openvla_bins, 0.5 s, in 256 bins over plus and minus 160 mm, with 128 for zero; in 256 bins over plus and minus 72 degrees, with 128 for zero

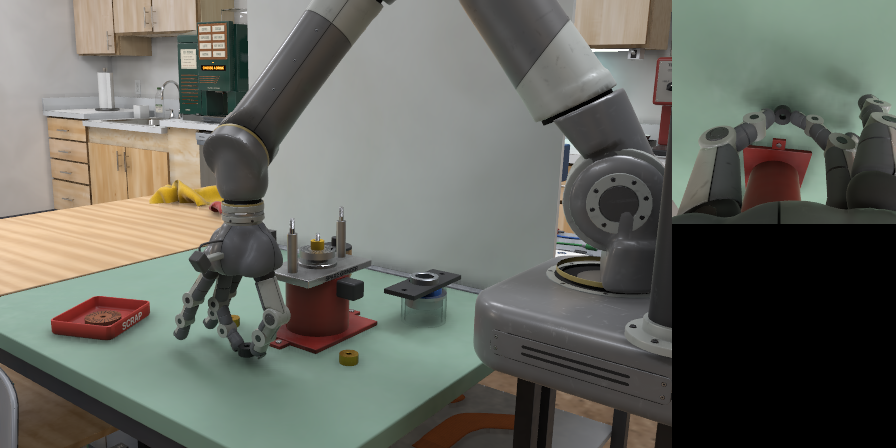R -131 167 1000, -1 98 21, -82 -13 56, 19, tips 0 -24 176, 30 103 172, 0 18 178, -30 103 174. Camera 415, 1 -98 -22

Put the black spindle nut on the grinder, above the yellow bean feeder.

138 26 115 129 84 118 6 128 129 128 128 126 129 128 128 128 128 128 128
